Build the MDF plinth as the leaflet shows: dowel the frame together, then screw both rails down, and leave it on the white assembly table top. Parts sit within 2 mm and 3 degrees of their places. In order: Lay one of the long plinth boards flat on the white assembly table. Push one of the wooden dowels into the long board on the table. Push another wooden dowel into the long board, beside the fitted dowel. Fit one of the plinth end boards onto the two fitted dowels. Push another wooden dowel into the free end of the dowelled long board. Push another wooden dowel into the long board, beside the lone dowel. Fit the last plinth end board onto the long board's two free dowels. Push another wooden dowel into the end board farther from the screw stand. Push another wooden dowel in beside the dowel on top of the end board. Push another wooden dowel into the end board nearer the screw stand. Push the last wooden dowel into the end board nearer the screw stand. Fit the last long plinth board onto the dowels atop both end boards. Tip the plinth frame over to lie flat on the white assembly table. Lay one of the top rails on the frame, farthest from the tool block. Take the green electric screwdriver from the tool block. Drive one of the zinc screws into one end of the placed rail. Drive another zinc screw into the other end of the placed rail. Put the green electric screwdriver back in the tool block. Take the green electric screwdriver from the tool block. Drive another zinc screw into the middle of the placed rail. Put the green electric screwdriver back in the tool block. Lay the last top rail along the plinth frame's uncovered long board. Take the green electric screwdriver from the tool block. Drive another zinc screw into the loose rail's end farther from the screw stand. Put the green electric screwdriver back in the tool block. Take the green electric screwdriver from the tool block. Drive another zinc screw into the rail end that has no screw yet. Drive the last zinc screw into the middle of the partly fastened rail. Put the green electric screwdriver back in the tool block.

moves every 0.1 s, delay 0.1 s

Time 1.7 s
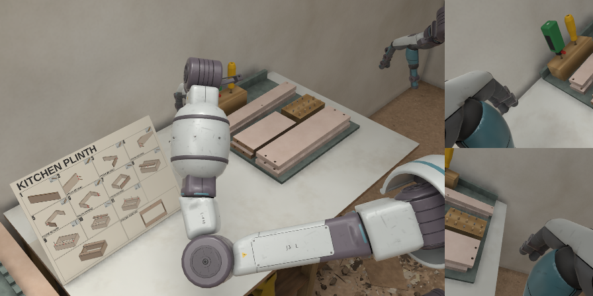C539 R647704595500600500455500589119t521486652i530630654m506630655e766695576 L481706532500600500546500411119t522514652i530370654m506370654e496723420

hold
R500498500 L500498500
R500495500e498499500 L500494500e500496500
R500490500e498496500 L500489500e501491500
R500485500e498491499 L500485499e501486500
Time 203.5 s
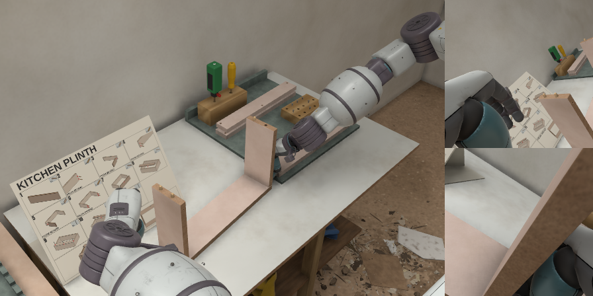C539 R532769539488599496419492558000t525546633i527567636m509554584e650661573 L454692418493592539515540409050t521477653i530406654m506407655e537631296

R501499501
R501496501m500501497
R500493501e500493503
R500491501
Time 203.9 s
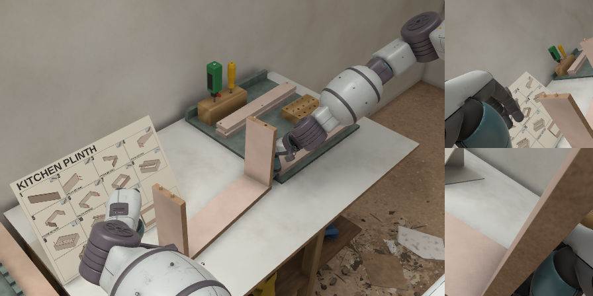C539 R533768540488599497419492558000t525545633i528567636m509554580e651660573 L454692418493592539515540409050t521477653i530406654m506407655e537631296

R500492500t500503498i501496498m500501499
R501493500t499502499i500497499m500501502
R500493500m500500503
R500494500m500499504
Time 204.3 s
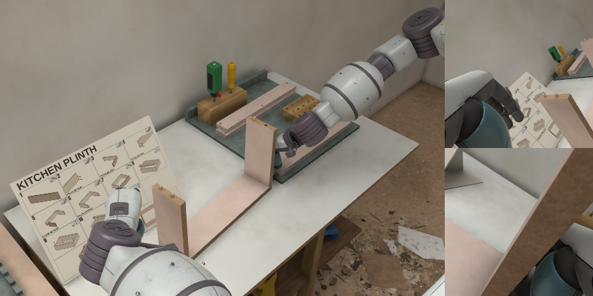C539 R533764540488599496419492558000t525545633i527567636m509555580e651658574 L454692418493592539515540409050t521477653i530406654m506407655e537631296

R500496500t500502499m500499503
hold
hold
hold
R501494502
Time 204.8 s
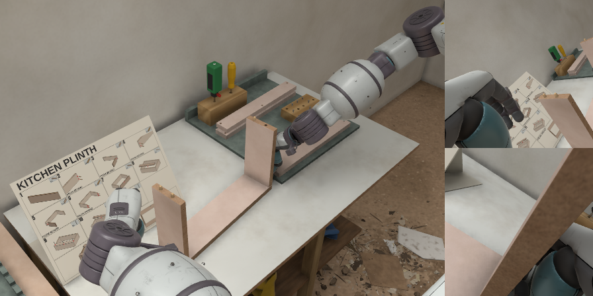C539 R533763540488599496419492558000t524545633i527567636m509554583e652657575 L454692418493592539515540409050t521477653i530406654m506407655e537631295

R503486505t501502499m500500501
R506482509e510485506
R509482512e512484507
R509477512500499500500e514483508
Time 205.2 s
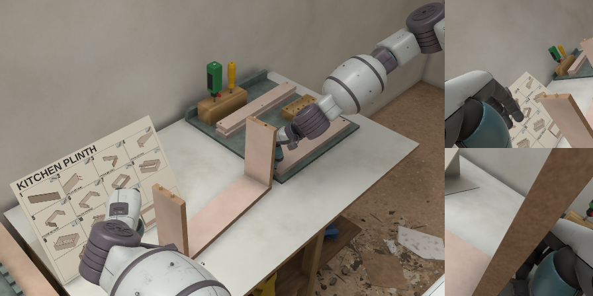C539 R534758542488599497419492558000t524545633i527566636m509554584e654653576 L454692418493592539515540409050t521477653i530406654m506407655e537631296

R508473510502498500500e515483508
R506464506507494502500e514481507
R506460504512491503500e515480507
R508464503514489503500e515483506
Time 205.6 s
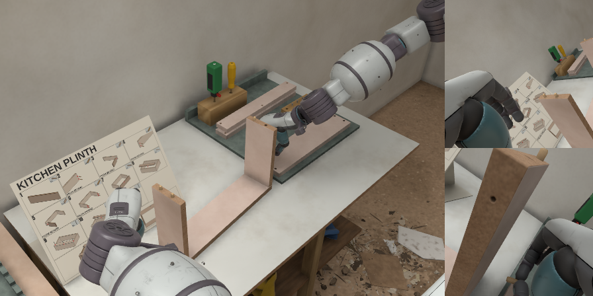C539 R537745546486599501417488554000t525545633i527566636m509554584e661646580 L454692418493592539515540409050t521477653i530406654m506407655e537631296

R508468504515489503500t501503499e517486505
R509472505514489504500i501497498m500501499e518488504
R509475505514489504500t501504499i501496498m500501497e518489504
R509478505514489503500i501497498e518491504
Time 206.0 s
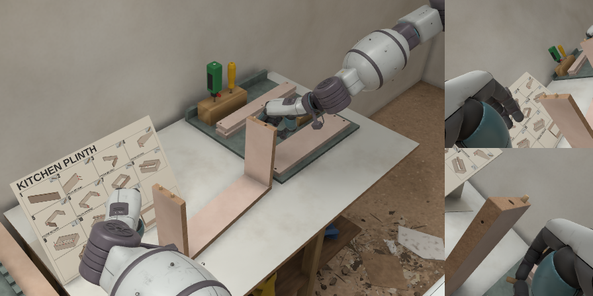C539 R541730549479596520410473535000t525545633i527566636m509554584e669639582 L454692418493592539515540410050t521477653i530406654m506407655e537631296

R507475504515488504500t501503499e518491503
R506475504514488504500t501502499i500498499m500500501e519491502
R505476503514489504500i500497498e517491502
R503475502514489503500t501503498
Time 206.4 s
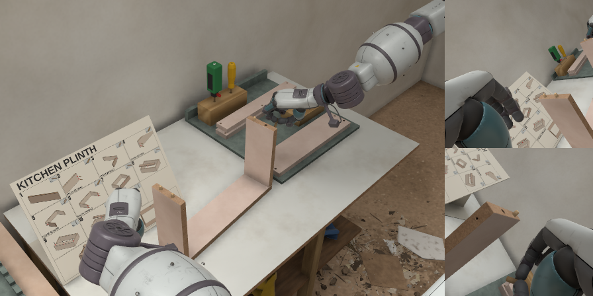C539 R544719551470588536408463512000t525545633i528567636m509555582e677635583 L454692418493592539515540409050t521477653i530406654m506407655e537631296

R502475500514489503500
R499473499515489504500t500502499i500498499
R497474496515488504500t501503499
R495474494514488504500i501497499e505490500
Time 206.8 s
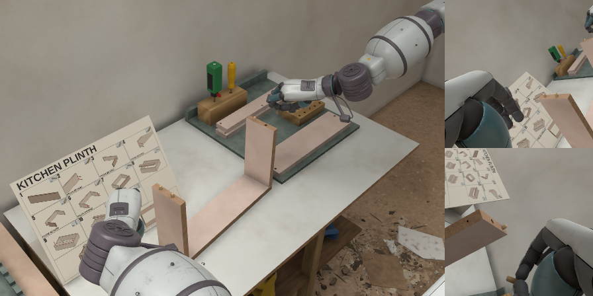C539 R544707552458577548410459488000t525545633i528567636m509555583e683631583 L454692418493592539515540409050t521477653i530406654m506407655e537631295

R494475491514488503500t501504498i501496498m500500499
R493477489514489503500i501497498
R493480486514489504500t500503499
R492482484514488504500
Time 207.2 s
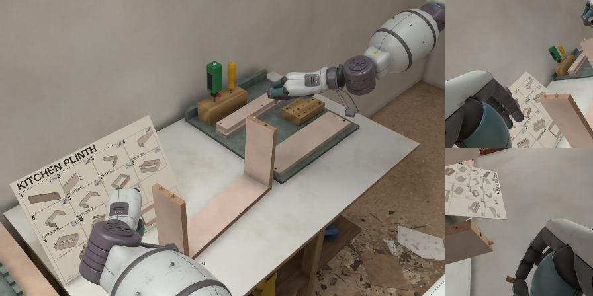C539 R541696549446563555416460463000t525545633i528566636m509555582e685628584 L454692418493592539515540409050t521477653i530406654m506407655e537631296

R492484482514488504500m500500501
R493488481514488504500e494498500
R493492481514489504500t501504498i500496498m500500499e493499500
R493495482514489505500e493501500
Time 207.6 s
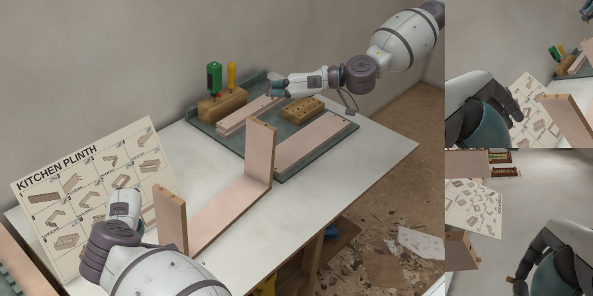C539 R537688541432547557427466441000t525545633i528567636m509555582e683627584 L454692418493592539515540409050t521477653i530406654m506407655e537631296

R494498483514488505500m500500498
R496504484514488504500
R497505486514488504500m500500499
R497509489514488504500
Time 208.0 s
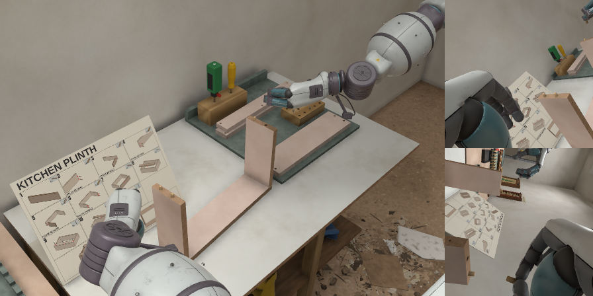C539 R534687533420530552440477423000t525545633i527567636m509555581e680628584 L454692418493592539515540409050t521477653i530406654m506407655e537632296

R498514491514489504500t501505498m500500499
R498517495514489504500
R499518497512490503500t501504498m500501499e500510499
R500519499508493502500e498509499
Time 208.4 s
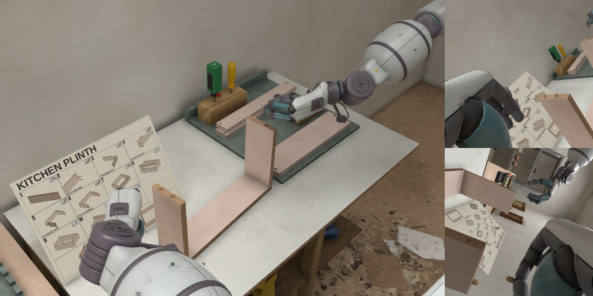C539 R532691529411515543456492411000t525545633i527567636m509555580e680633583 L454692418493592539515540409050t521477653i530406654m506407655e537631296

R500518499504496501500t500502499i500498499m500500501e497509499
R500512500m500499503
R500503500m500499504
Rm500499504
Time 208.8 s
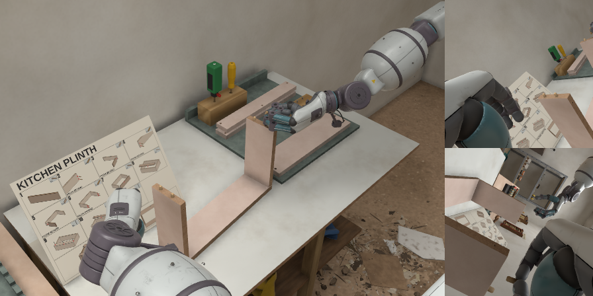C539 R532698528408510538462499407000t525545633i527567636m509555580e679636583 L454692418493592539515540409050t521477653i530406654m506407655e537632295

hold
R500500500500501500500
R499500500499503500500
R499500499498506499500
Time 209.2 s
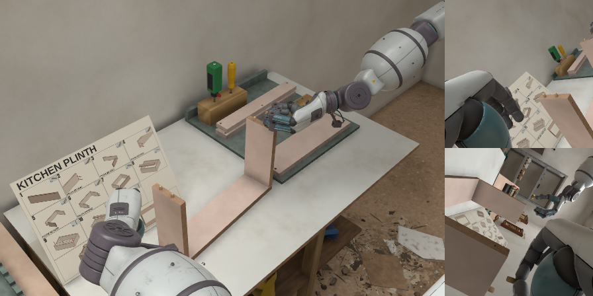C539 R532698528408510538462499408000t525545633i527567636m509554584e679636583 L454692418493592539515540409050t521477653i530406654m506407655e537631295

R499500499498508498500
R500500498498508498500
R500501498498508498500
R500501499498508498500
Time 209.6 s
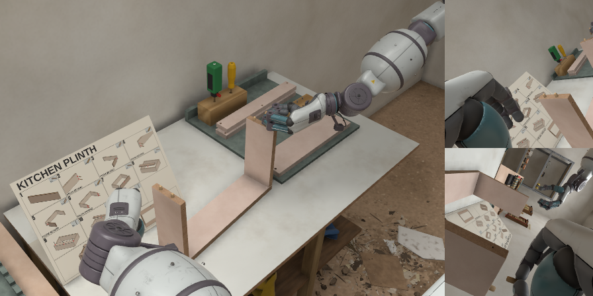C539 R532698528413513547452497412000t525545633i527567636m509554584e676636583 L454692418493592539515540409050t521477653i530406654m506407655e537631296

R499500499498508498500
R499501499498508498500
R499501498498508498500
R499500498498509498500e485498498
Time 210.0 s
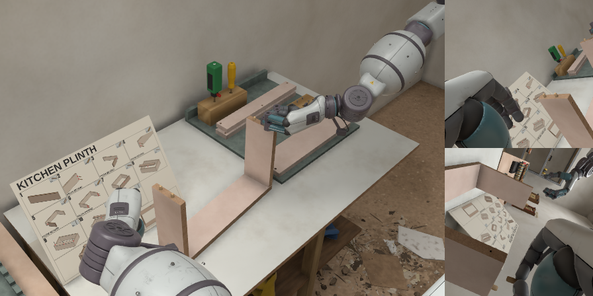C539 R532699528419518556442496419000t525545633i527567636m509554584e671635582 L454692418493592539515540409050t521477653i530406654m506407655e537631296

R499500498497509499500
R499500499498508499500
R500501499498508498500
R499500499498508498500e484498497
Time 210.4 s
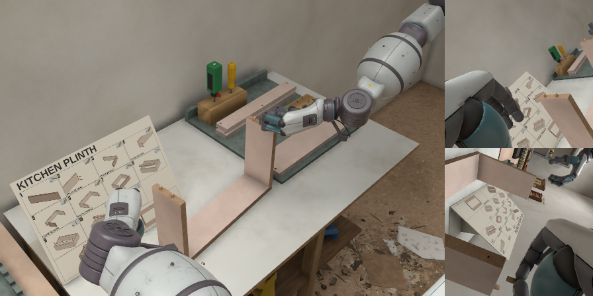C539 R532699528427522565432494427000t525545633i527567636m509554584e665636582 L454692418493592539515540409050t521477653i530406654m506407655e537631296

R499500499498508498500
R499500498498508498500
R499501499498507498500
R499501499498506499500
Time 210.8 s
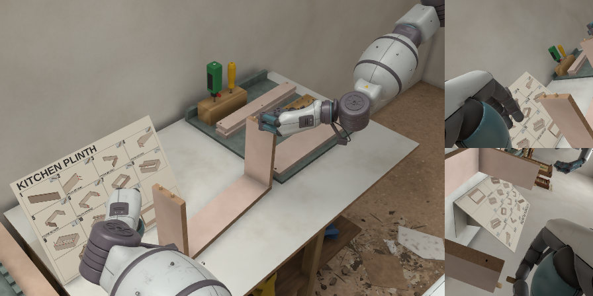C539 R532700528436526573424494435000t525545633i527567636m509554584e658636580 L454692418493592539515540409050t521477653i530406654m506407655e537631296

hold
hold
hold
R501501501
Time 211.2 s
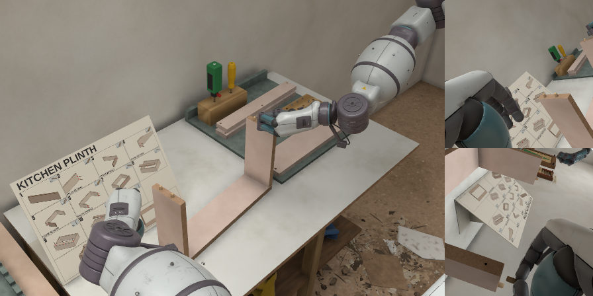C539 R532700528440528575421494440000t525545633i527567636m509554584e656636580 L454692418493592539515540409050t521477653i530406654m506407655e537631296

R502503501
R502504501
R501503501
hold
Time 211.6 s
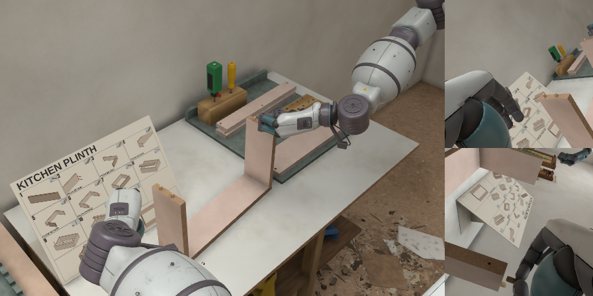C539 R533701528440528575421494440000t525545633i527567636m509554584e656637580 L454692418493592539515540409050t521477653i530406654m506407655e537631296

hold
hold
R499501499t501503498i501497498
Rm500500499
R500502499t501504498i501496498m500501498
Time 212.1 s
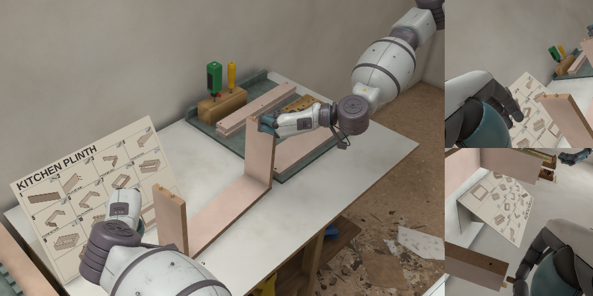C539 R532702528440528575421494440000t525545633i528567636m509554584e656637580 L454692418493592539515540409050t521477653i530406654m506407655e537631296

R500503500m500501497
R500504500
R500504500
R500504500e496499500
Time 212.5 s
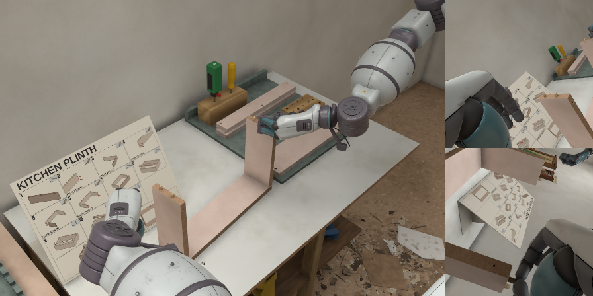C539 R532703528440528575421494440000t525545633i528566636m509555581e656638580 L454692418493592539515540409050t521477653i530406654m506407655e537631296

R500504500e496499500
R500503500e499501500
R500501500t501505498i500495497m500500499
Ri501494497m500500498
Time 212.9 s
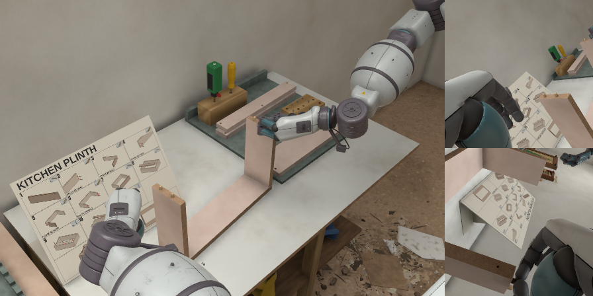C539 R532704528440528575421494440000t525545633i528567636m509555581e655638580 L454692418493592539515540409050t521477653i530406654m506407655e537632295

Rt502504499i501496498
Rt501503499
Rt500501499i500499499m500500501
R500501500t500499500i499500500
Ri500501500
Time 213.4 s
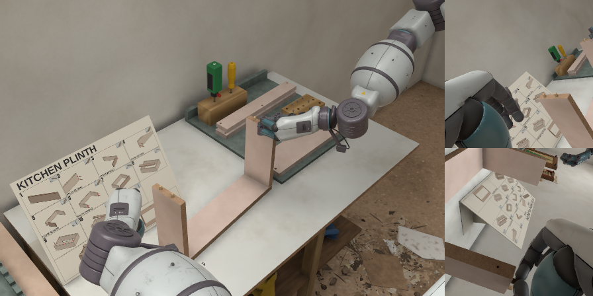C539 R532704528440528575421494440000t524545633i528567636m509555580e655638580 L454692418493592539515540409050t521477653i530406654m506407655e537632296

Rt500498500i500501500
Ri500502500
Rt500496500i499504500
Rt500494500i499508499m500499504
Rt500491500i499511499m500500507
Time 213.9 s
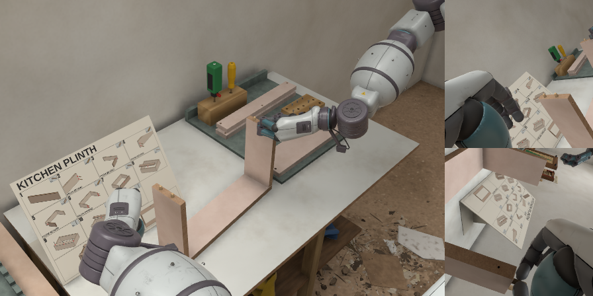C539 R532704528440528575421494440000t524542633i527570636m509555581e655638580 L454692418493592539515540409050t521477653i530406654m506407655e537632295

Rt500494500m500500507
Rt500497500m500500507
Rt500501500m500499506
hold
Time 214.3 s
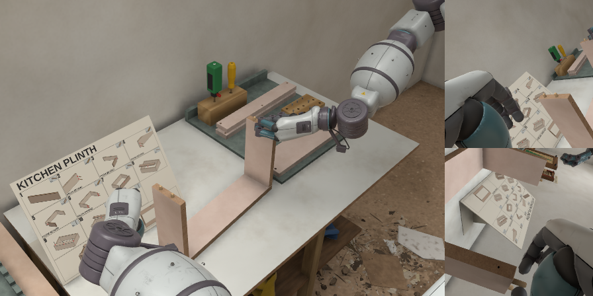C539 R532704528440528575421494440012t524535633i526580635m509555589e655638580 L454692418493592539515540409050t521477653i530406654m506407655e537632295

hold
R504493495t500503500i500497500
R507487491t500501500i500499500
R506485491498501498500t500503499i500497499m500500499
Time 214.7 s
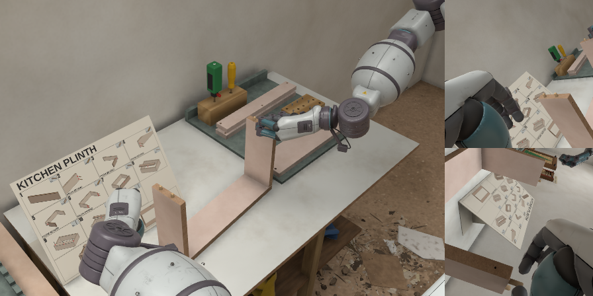C539 R533702527440527575421494439009t524538633i526579635m509554593e655638580 L454692418493592539515540409050t521477653i530406654m506407655e537632295

R504487494495502497500t500501500i500498500m499500500
R500489497490502495500i500498500e501486501
R495490501486503493500t501503499i501496499m500500498e501483501
R492490503484504492500t500501500i500499500m500500501e502482501
